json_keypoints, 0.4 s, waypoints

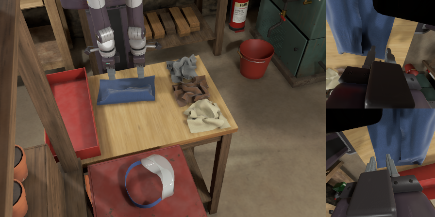R 382 -58 849, -1 1 -100, 99 -16 -1, 31. L 404 72 847, 1 0 -100, -98 18 -1, 30. Base. Camera 1568 -89 1874, -66 15 -74, 25 97 -3
{"right": {"points": [382.2, -58.2, 969.0, 356.2, -53.4, 849.2, 406.9, -61.7, 848.9]}, "left": {"points": [403.5, 71.5, 967.1, 379.5, 76.5, 847.0, 429.1, 67.5, 847.3]}, "base": [0.0, 0.0, 0.000]}

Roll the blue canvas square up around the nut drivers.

{"right": {"points": [383.6, -57.3, 934.6, 357.2, -52.1, 814.8, 407.7, -61.3, 814.3]}, "left": {"points": [405.6, 71.7, 933.4, 381.8, 76.7, 813.2, 431.6, 68.6, 813.6]}, "base": [0.1, 0.0, 0.000]}
